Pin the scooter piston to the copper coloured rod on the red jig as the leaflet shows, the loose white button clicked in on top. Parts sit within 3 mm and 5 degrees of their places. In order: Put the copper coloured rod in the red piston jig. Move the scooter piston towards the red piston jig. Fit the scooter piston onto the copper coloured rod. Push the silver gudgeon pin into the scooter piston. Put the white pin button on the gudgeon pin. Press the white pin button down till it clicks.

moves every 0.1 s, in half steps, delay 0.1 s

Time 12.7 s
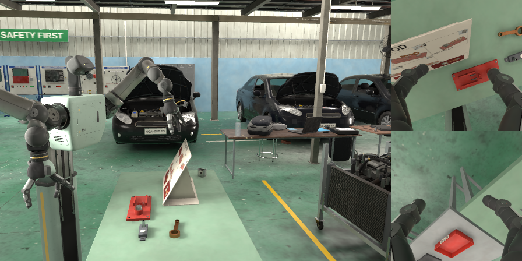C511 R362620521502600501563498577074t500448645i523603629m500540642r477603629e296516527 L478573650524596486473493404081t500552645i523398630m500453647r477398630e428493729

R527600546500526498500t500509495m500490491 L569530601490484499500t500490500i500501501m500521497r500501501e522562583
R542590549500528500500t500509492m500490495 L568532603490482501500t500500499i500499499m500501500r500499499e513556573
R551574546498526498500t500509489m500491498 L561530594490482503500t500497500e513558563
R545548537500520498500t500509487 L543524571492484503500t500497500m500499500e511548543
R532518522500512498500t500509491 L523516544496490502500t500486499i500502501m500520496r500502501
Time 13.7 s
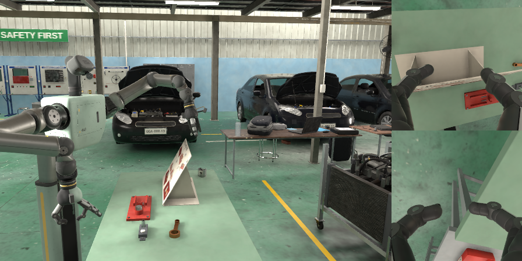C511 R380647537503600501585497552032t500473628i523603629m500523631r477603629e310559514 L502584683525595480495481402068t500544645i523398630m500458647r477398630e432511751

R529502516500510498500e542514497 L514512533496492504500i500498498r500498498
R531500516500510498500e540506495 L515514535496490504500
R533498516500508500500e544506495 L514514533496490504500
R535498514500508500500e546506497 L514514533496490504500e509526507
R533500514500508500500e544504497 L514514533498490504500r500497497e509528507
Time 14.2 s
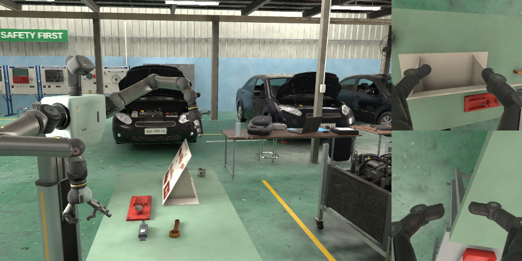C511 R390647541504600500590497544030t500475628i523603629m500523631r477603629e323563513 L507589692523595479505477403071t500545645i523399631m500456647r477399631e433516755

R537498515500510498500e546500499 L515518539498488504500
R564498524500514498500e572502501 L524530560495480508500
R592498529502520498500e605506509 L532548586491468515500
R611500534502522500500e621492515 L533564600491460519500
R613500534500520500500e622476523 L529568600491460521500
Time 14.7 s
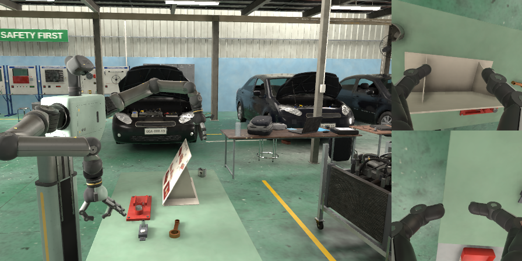C511 R408648546504600501595496531030t500475628i523603629m500523631r477603629e345562514 L514598709518596478527474407071t500545645i523399631m500456647r477399631e435524757

R614502530500520498500e619466532 L517574599493456521500
R610506526502520498500e613460540 L505578594494454523500
R610510522500518498500e610468550 L494582589494452523500
R612514520500516496500e602488557 L488586581494452525500
R612518520500516496500 L477592576496450524500
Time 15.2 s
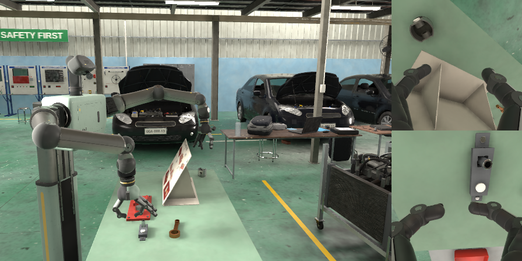C511 R437649553504600500599496515030t500475628i523603629m500523631r477603629e371554523 L518618732507597477564478427071t500545645i523399631m500456647r477399631e438533757

R614520520502516498500 L473590566498452524500
R608524520502514498500 L473580548497462520500
R606530519500514498500 L476568530499472514500
R591534514500512498500 L483546511501484508500
R573536511500508498500 L490526499500494502500
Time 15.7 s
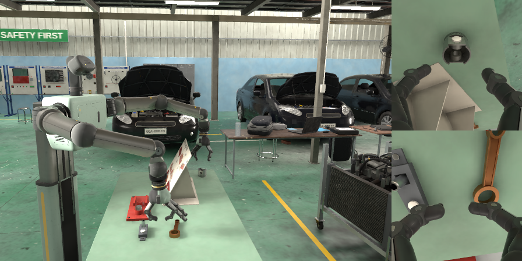C511 R468656558505600500600495500030t500475628i523603629m500523631r477603629e396559544 L513641748496596474591492458071t500545645i523399631m500456647r477399631e442548754

R544530505500506498500 L494510494
R520522503
R504510498
R496504498500500498500
hold
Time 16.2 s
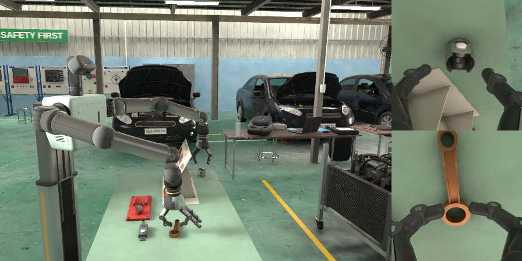C511 R480663560505600500600495495030t500475628i523603629m500523631r477603629e406565561 L512646748496596474592493461071t500545645i523399631m500456647r477399631e442551754

hold
hold
hold
R494496500 L494496498
R490496499 L492494497
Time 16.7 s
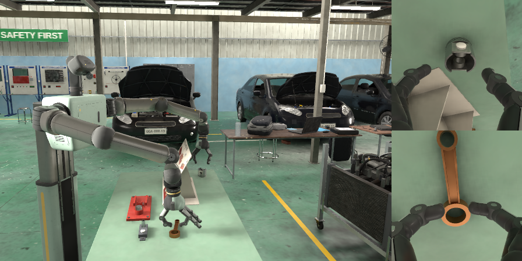C511 R480663560506600500600494495030t500475628i523603629m500523631r477603629e406565560 L512646748496596474592493461071t500545645i523399631m500456647r477399631e442551754

R490496499
L494496496
hold
hold
R496506502
R494514506m500498500
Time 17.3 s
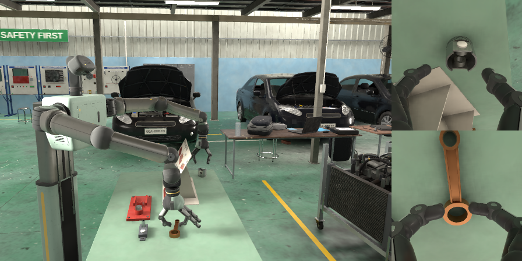C511 R480663560506600500600494495030t500475628i523603629m500523631r477603629e406565560 L512645748496596474592493461071t500545645i523399631m500456647r477399631e442550755

R494520506t500503500m500495500
R496522502
R496520500t500504500m500495500
R496514500t500504500m500495500
R496506500m500495500
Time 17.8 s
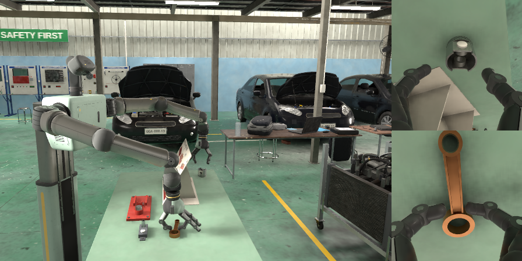C511 R480668561506600500600494495022t500478629i523603629m500518630r477603629e406568562 L512645748496596474592493461071t500545645i523399631m500456647r477399631e442550755

Rt500504500m500495500
Rt500504500m500501500
Rt500504500m500501500
Rt500501499m500495498
Rt500505496i500495504m500487494r500495504
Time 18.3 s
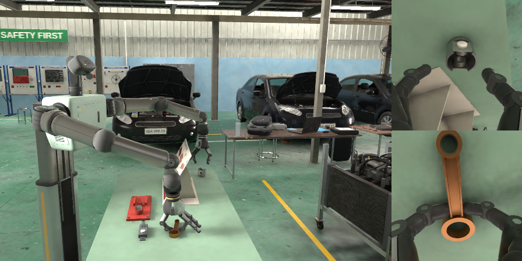C511 R480669561506600500600494495015t500483629i523603629m500515631r477603629e406569563 L512645748496596474592493461071t500545645i523399631m500456647r477399631e442550755

Rt500509494i500494505m500481489r500494505
R494492500t500511493i500494505m500482488r500494505
R492480501t500512493i500494505m500481489r500494505
R488462505500498500500i500494505r500494505
R479446516i500493505r500493505e490462469
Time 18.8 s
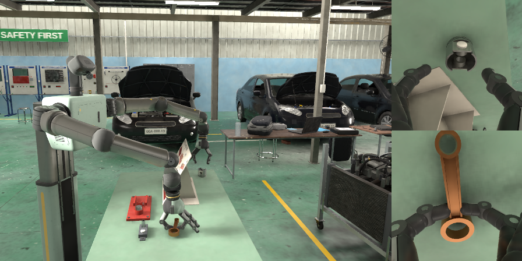C511 R479666562506600500600494496011t500483628i523594636m500511630r477594636e405567559 L512645748496596474592493461071t500545645i523399631m500456647r477399631e442550755

R466430530500496500500i500493504r500493504
R453422541500496500500i500493504m500481488r500493504e472450450
R438436557502496500500i500493504r500493504e475452456
R427454569502494500500i500493504r500493504e477450466
R419476576502492502500i500493503r500493503e484466477
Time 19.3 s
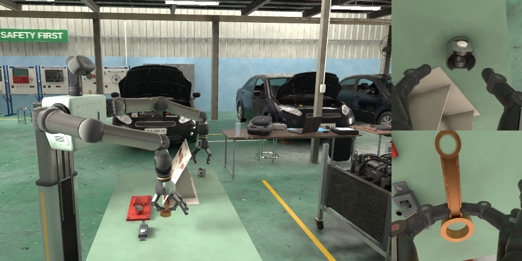C511 R466649575507600500600493500010t500483628i523584642m500511630r477584642e397552545 L511645748496596474592493461071t500545645i523399631m500456647r477399631e442550755

R413490580500492502500
R410498583500492502500i500496502r500496502
R412500580502492502500
R413506580502492502500e504510506
R421510576502494502500e513510515
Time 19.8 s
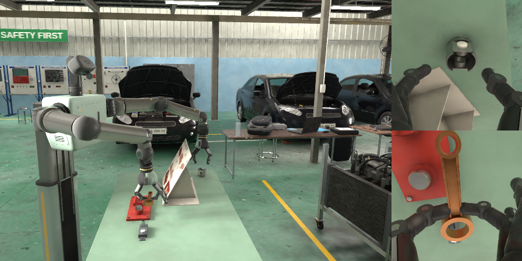C511 R445648595506600501600494507010t500483628i523578645m500511630r477578645e395552542 L512645748496596474592493461071t500545645i523399631m500456647r477399631e442550754

R436518563502494502500e515516519
R453526543
R472524522
R488518507
hold
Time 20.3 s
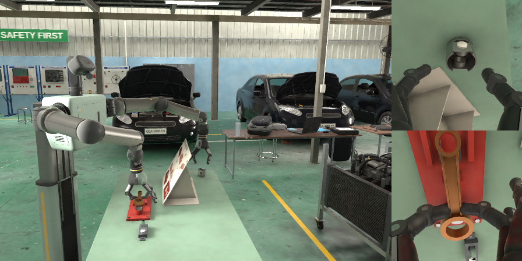C511 R432654608505600501599494510010t500483628i523577646m500511630r477577646e397556545 L512645748496596474592493461071t500545645i523399631m500456647r477399631e442550754

hold
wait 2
R498498498
R500498498
R500498498
hold
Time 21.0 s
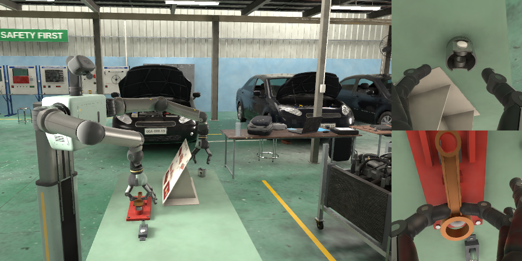C511 R432655608505600502599495510010t500483628i523577646m500511630r477577646e397557545 L512645748496596474592493461071t500545645i523399631m500456647r477399631e442550754

hold
R498502496500498496500
R497506492501498492500
R497512490501498492500
R497516492500498494500
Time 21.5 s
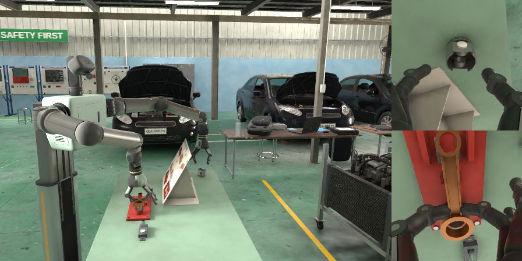C511 R433656607509600502599491511010t500483628i523577646m500511630r477577646e396558544 L512645748496596474592493461071t500545645i523399631m500456647r477399631e442550754

R498516496
R498514498
R498512498t500511495m500481487
R498508498t500509496m500485490
Rt500503499m500494498
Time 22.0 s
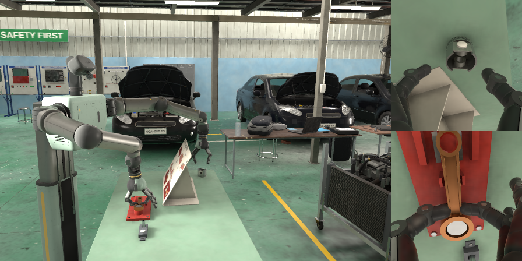C511 R433661607510599502599489512010t500483628i523577646m500511630r477577646e396561544 L512645748496596474592493461071t500545645i523399631m500456647r477399631e442550754

Rt500499500m500500501
hold
Rm500500499
Rt500499500m500500499
Rt500497500m500503499
Rt500492501i500508496m500509499r500508496
Rt500492501i500514492m500509499r500514492
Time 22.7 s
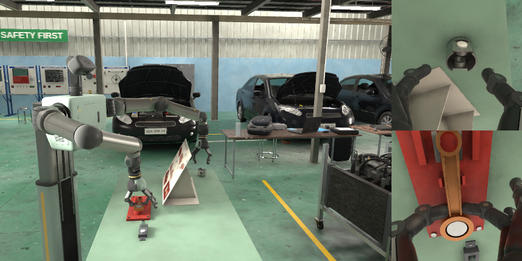C511 R433661606510599502599489512016t500481628i523577646m500514631r477577646e396561544 L512645748496596474592493461071t500545645i523399631m500456647r477399631e442550754

Rt500496500i500519488m500506500r500519488
Rt500501500i500515490m500502501r500515490
Ri500511492r500511492
Ri500507495m500499500r500507495
hold
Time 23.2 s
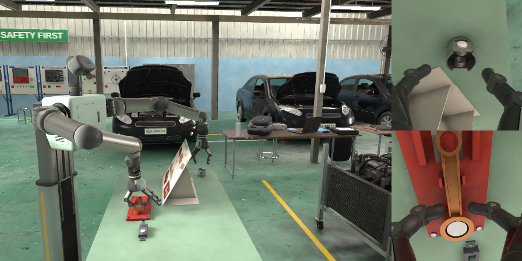C511 R433661606510599502599489512028t500476629i523598633m500522631r477598633e396561543 L512645748496596474592493461071t500545645i523399631m500456647r477399631e442550754

Ri500502498r500502498
Ri500501499r500501499
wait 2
L499502492
L503508486
L503516482
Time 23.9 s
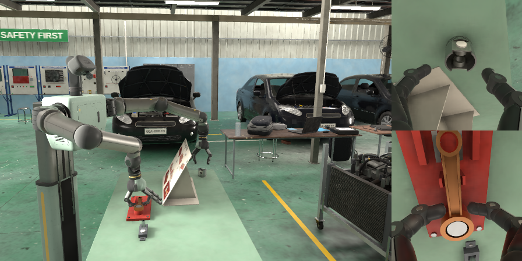C511 R433661607511599502599489512027t500477629i523602629m500521631r477602629e396561544 L512646747496596474592493461071t500545645i523399631m500456647r477399631e442551754

L501524482
L497530486
L495534490t500499498i500498498m500502498r500498498
L495536490t500495493m500505493
L495534490t500492489m500508489
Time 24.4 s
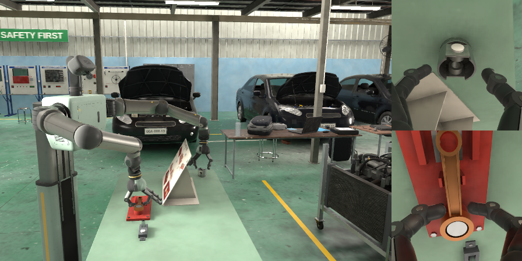C511 R433661607511599502599489512027t500477629i523602629m500521631r477602629e396561544 L513655743496596473592493461066t500543643i523400631m500459644r477400631e444557750

L495528492t500491487m500506491
L495518492t500491496i500499499m500507499r500498498
L494508494t500490501i500501501m500518499r500501501
Lt500483500i500504503m500530493r500504503
Lt500482498i500506505m500532489r500506505
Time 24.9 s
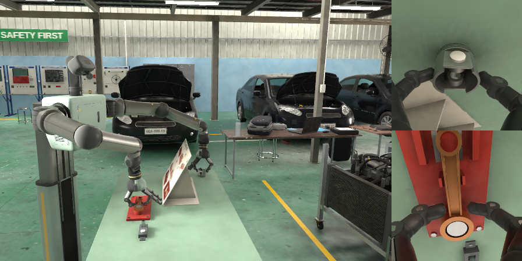C511 R433661606511599502599489512027t500477629i523602629m500521631r477602629e396561544 L512660742496596473592493461052t500536637i523402633m500466639r477402633e444559750

Lt500480494i500507505m500531487r500506505
Lt500480493i500507505r500507505
Lm500530487r500505503
Li500506504r500504502
Lr500504502
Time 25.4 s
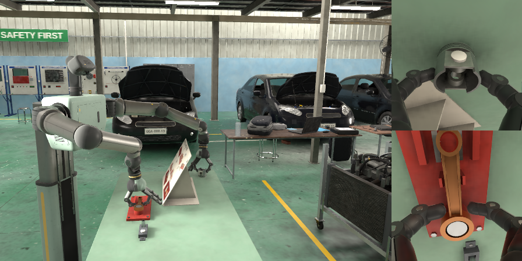C511 R433661606510599502599489512027t500477629i523602629m500521631r477602629e396561544 L512660742496596473592493461051t500536637i523411640m500467638r477411640e444559750

Lr500506503
L496492498r500507504
L494484502
L485472517496498500500r500505502
L473462536490496503500
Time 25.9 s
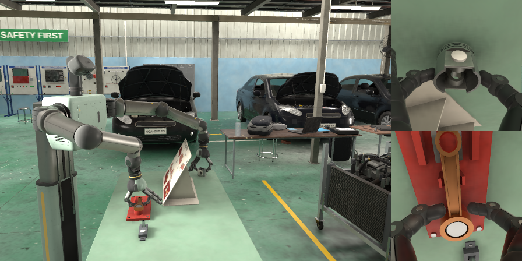C511 R433661606510599502599489512027t500477629i523602629m500521631r477602629e396561544 L512657743496596472592493461051t500536637i523414642m500467638r477419644e443557752

R496498500 L452460556484496505500
L433464567480494505500r500501501
L415470566476492506500
L400472555476492506500
L393474540478494506500
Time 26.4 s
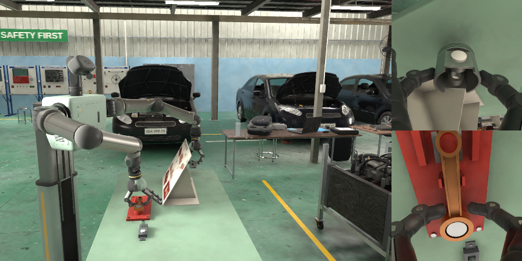C511 R433661607510599502599489512027t500477629i523602629m500521631r477602629e396561544 L493649760494589455594491469051t500536637i523414642m500467638r477422645e429553772

L386478526480494505500
L384480510482496505500
L382482498484496505500
L386484482486498503500
L387488468488500503500
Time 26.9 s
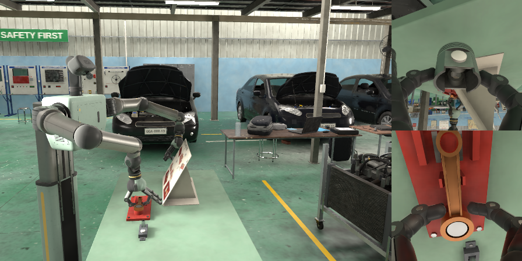C511 R433661607510599502599489512027t500477629i523602629m500521631r477602629e395561543 L462644763493581442596490474051t500536637i523414642m500467638r477422645e399555792

L390490454492500503500
L400492441494500500500e405504523
L411496426498504500500e423498512
L420500418502504500500e438506508
L431502407504506498500e452510503
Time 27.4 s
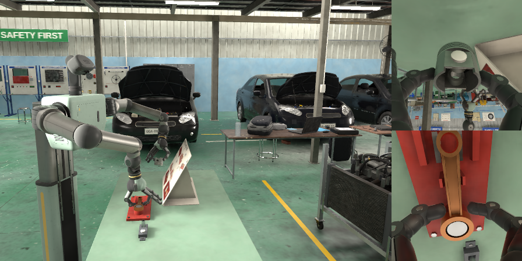C511 R432661607511599502599489512027t500477629i523602629m500521631r477602629e396561544 L438643748492579440596490473051t500536637i523414642m500467638r477422645e376557797

L441504398506508496500e470512500
L450506395510508497500e502506500
L460508391512508497500e530504498
L470510386516510495500
L480510387518512493500
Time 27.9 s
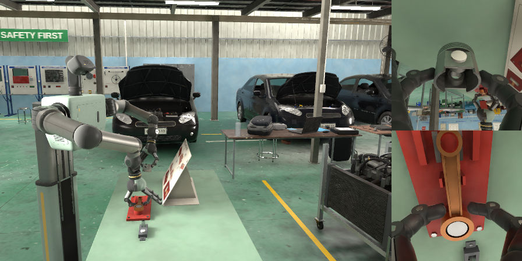C511 R433661607511599502599489512027t500477629i523602629m500521631r477602629e396561544 L424646720490585448593489465051t500536637i523414642m500467638r477422645e371559798

L484512387520512495500
L490514388522512492500
Re500502500 L496514394522512492500e681492417
L499514398520512493500e667514394
L497518408518510495500e641528390
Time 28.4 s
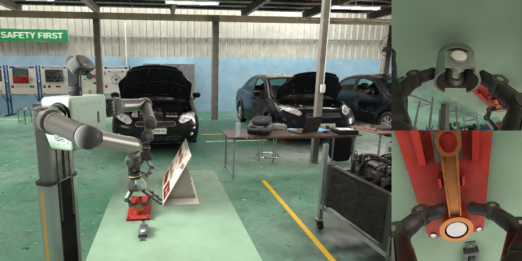C511 R433661607510599502599489512027t500477629i523602629m500521631r477602629e396561544 L421651687491594468587492452051t500536637i523414642m500467638r477422645e421556779

L501522430514508495500e603520400
L499522460508506497500
L497518484
L498510498
hold
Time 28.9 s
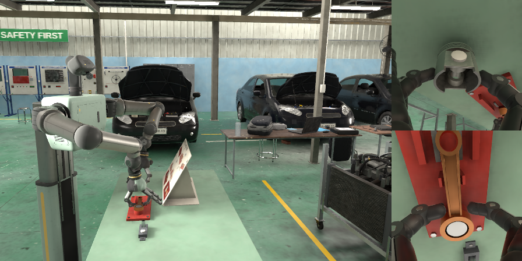C511 R433661607511599502599489512027t500477629i523602629m500521631r477602629e396561544 L421657677492596475585494448051t500536637i523414642m500467638r477422645e435560764

hold
hold
hold
hold
hold
L500498500
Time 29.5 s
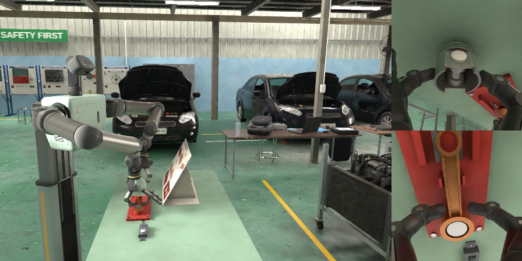C511 R433661607510599502599489512027t500477629i523602629m500521631r477602629e396561544 L422657677492596475585494448051t500536637i523414642m500467638r477422645e435560764

hold
hold
hold
L498502500
L496506500
L496510500
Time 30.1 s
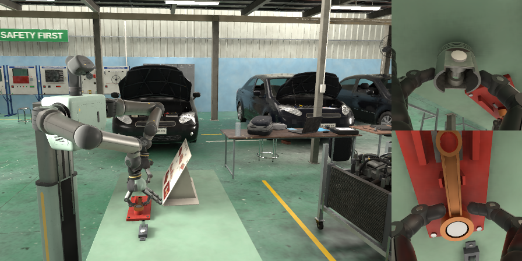C511 R433661607510599502599489512027t500477629i523602629m500521631r477602629e396561544 L422658677492596475585494448051t500536637i523414642m500467638r477422645e435561764

L498512500
L498510500
L498508498t500485496m500524491
Lt500495499m500509498
Lt500500501m500500501
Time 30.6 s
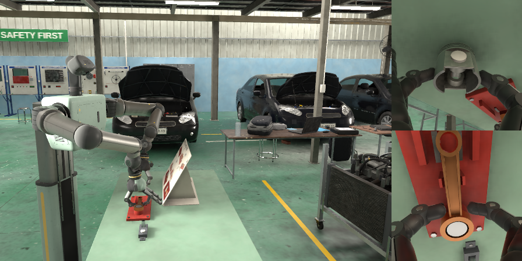C511 R433661607511599502599489512027t500477629i523602629m500521631r477602629e396561544 L422660677492596475585494448052t500535637i523414642m500466638r477422645e435562764

Lt500501502m500500502
Lt500501502m500500502
Lt500501503m500501503
Lt500503504m500499505
Lt500505506i500494496m500494507r500492496
Lt500505504i500491494m500492505r500486492
